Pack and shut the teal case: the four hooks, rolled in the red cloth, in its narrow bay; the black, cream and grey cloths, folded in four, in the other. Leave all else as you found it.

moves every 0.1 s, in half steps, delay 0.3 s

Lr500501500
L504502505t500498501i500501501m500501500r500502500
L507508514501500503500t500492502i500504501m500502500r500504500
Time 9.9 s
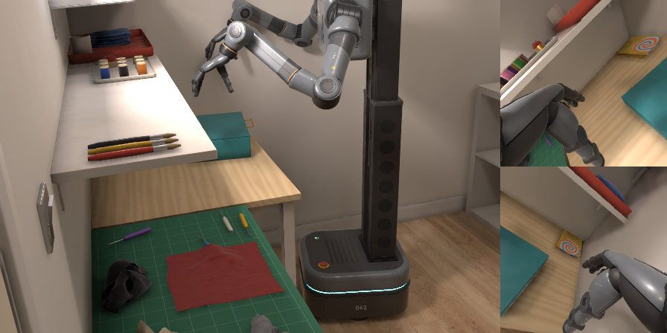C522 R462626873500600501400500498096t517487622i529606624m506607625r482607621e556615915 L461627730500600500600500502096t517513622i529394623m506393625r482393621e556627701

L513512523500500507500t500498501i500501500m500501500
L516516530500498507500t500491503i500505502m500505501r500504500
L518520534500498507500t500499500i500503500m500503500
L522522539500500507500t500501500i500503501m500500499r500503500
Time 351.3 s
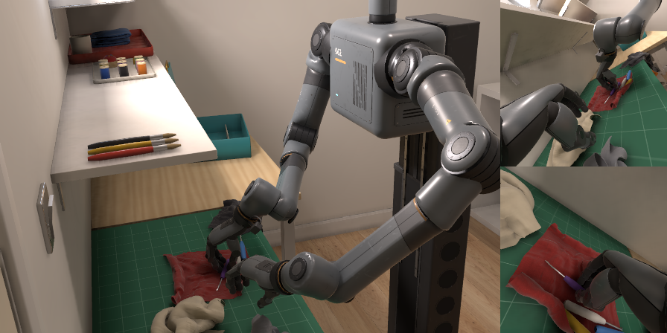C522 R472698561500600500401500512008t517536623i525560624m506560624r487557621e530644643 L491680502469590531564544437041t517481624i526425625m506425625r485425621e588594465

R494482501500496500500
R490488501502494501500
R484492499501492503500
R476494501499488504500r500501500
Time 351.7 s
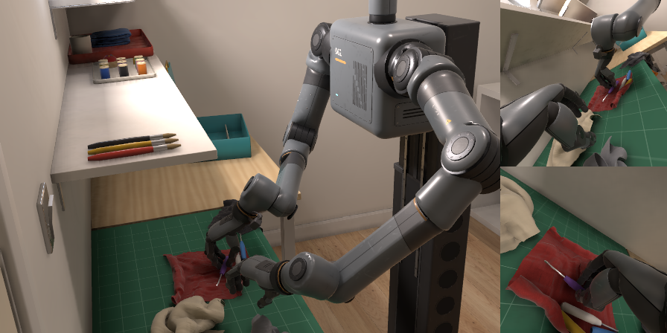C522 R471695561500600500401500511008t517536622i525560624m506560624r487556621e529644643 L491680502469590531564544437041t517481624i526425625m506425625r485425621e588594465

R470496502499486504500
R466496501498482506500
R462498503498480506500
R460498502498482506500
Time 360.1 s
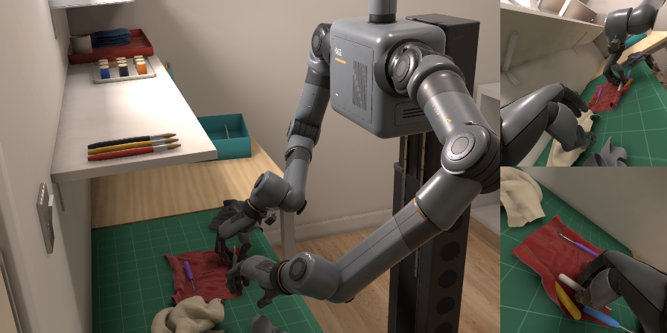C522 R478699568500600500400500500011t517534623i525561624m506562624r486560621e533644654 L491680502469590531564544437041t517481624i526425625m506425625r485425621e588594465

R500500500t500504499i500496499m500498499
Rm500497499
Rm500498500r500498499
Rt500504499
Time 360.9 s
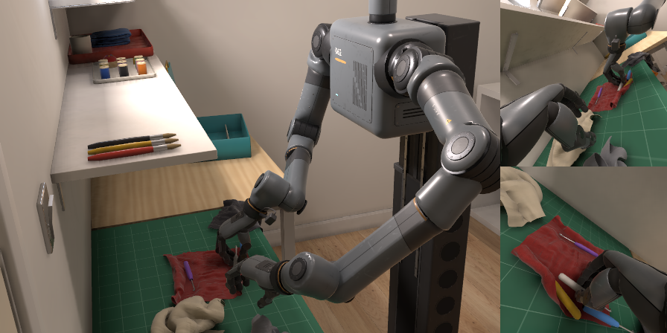C522 R478698568500600500400500500008t517535623i525560624m506560624r487556621e533644654 L491680502469590531564544437041t517481624i526425625m506425625r485425621e588594465

hold
hold
hold
hold
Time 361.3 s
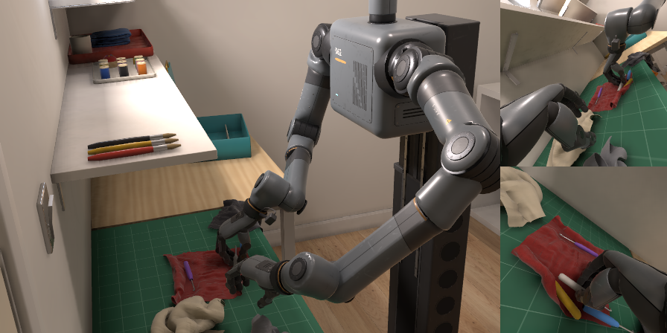C522 R478698568500600500400500500008t517536623i525560624m506560624r487557621e533644654 L491680502469590531564544437041t517481624i526425625m506425625r485425621e588594465

R498492499
R497484498500498500500
R495480497
R492480497500496500500t501504499m500498500
R488486492501496503500
R482492488499494504500i500497499m500498499
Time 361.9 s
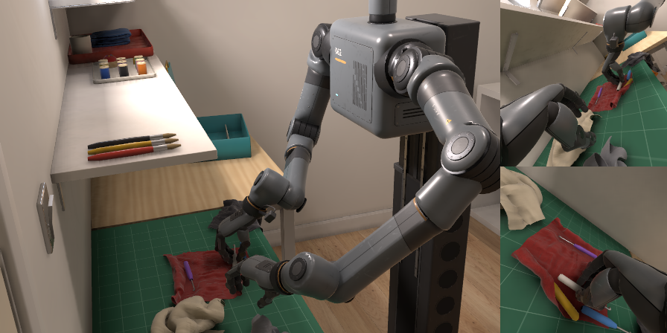C522 R478696568500600500400500499007t516536623i525559624m506560624r487557621e533644654 L491680502469590531564544437041t517481624i526425625m506425625r485425621e588594465

R475494483498490506500m500498499
R468494479498490511500
R462496474498488513500
R460498473499486512500e469490489
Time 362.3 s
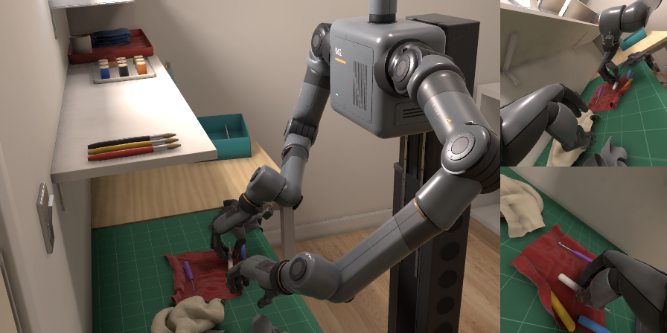C522 R475693566498600500400498495007t517536623i525559624m506560624r487557621e531644654 L491680502469590531564544437041t517481624i526425625m506425625r485425621e588594465

R460498473498486511500e468488491
R461498476497488512500
R467498481498490511500
R473498482498490511500
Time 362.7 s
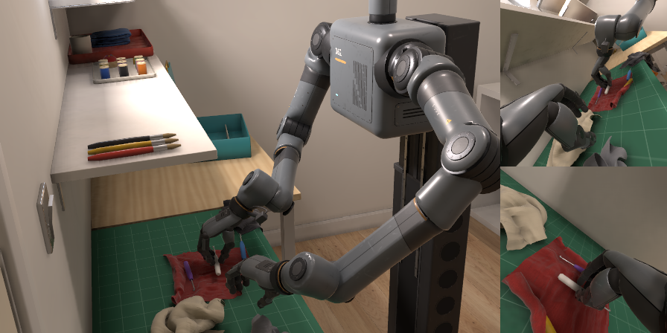C522 R466692560489599498402489485007t517536623i525559624m506560624r487557621e525642651 L491680502469590531564544437041t517481624i526425625m506425625r485425621e588594465

R478502486498492511500
R482508491497494508500
R483510493498496506500
R484512494498496506500
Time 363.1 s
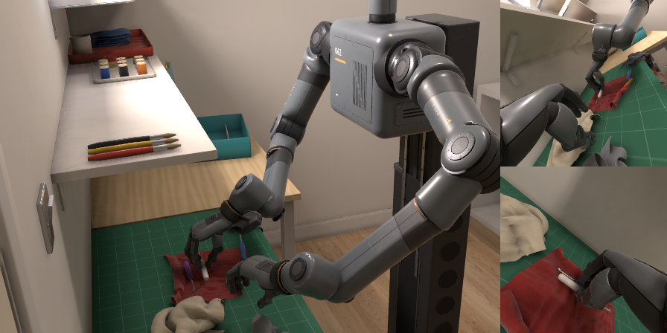C522 R459692555481598496405481477007t517536623i525559624m506560624r487557621e521640649 L491680502469590531564544437041t517481624i526425625m506425625r485425621e588594465

R489512495498498506500
R494510498
R498504499499500502500t500501500i500499500m500499500
Rt500499500i500501500m500501500
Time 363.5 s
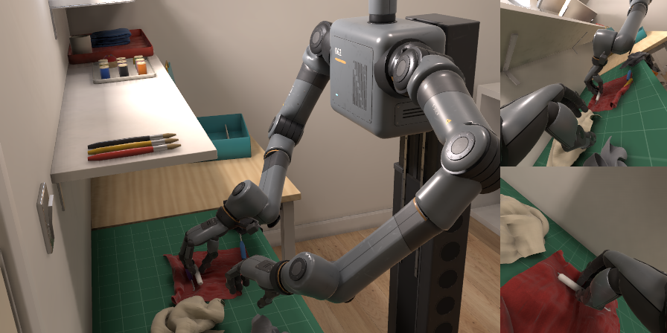C522 R455695553476597494406476475007t517536623i525559624m506560624r487557621e519640648 L491680502469590531564544437041t517481624i526425625m506425625r485425621e588594465

Rt500499500i500502500m500502500r500502500
Rt500499500
Rt500497500r500505500
Rt500496500i500502500m500502500r500505500
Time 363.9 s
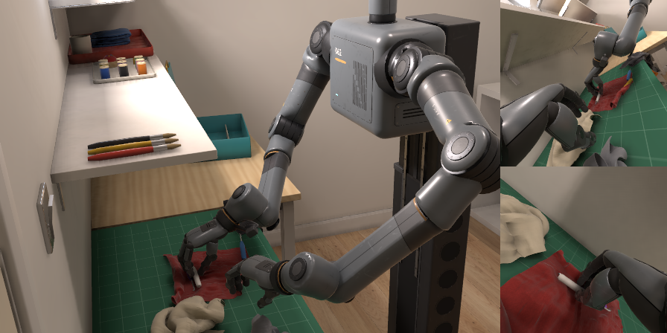C522 R455696553475597493407474475009t517535623i525560624m506560624r487557621e519640647 L491680502469590531564544437041t517481624i526425625m506425625r485425621e588594465

Rt500495500i500503500m500503500r500505500
hold
Rr500502500
Rt500497500i500503500m500503500r500503500
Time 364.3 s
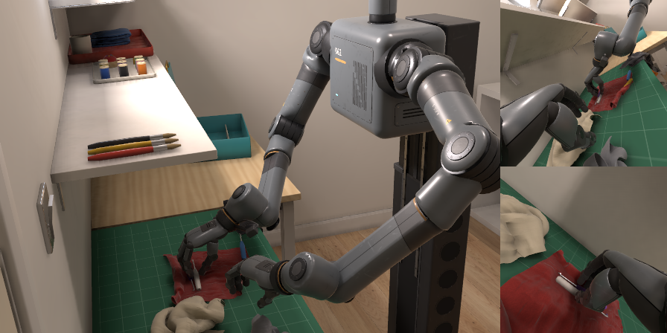C522 R455696553475597493407474475014t517532623i525562624m506563624r486562621e519640647 L491680502469590531564544437041t517481624i526425625m506425625r485425621e588594465

Rt500497500
Rr500502500
hold
Rt500499500i500501500r500501500
hold
